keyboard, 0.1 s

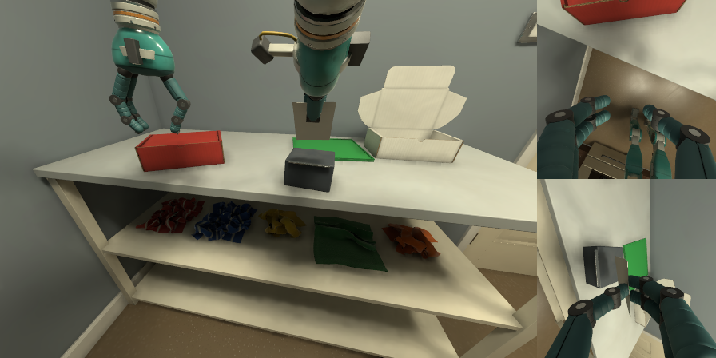R 82 34 343, 18 58 80, 14 -81 56, 0, tips 0 -4 143, 12 7 146, -12 8 146. L -221 72 365, -11 99 2, 98 10 15, 45, tips 0 32 145, 12 -30 146, -12 -30 146. Base. Head 0 28. Camera 1065, 0 47 88, 100 0 0

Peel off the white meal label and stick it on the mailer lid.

R> thumb 0 1 -1 index 0 -1 -1 middle 0 -1 -1
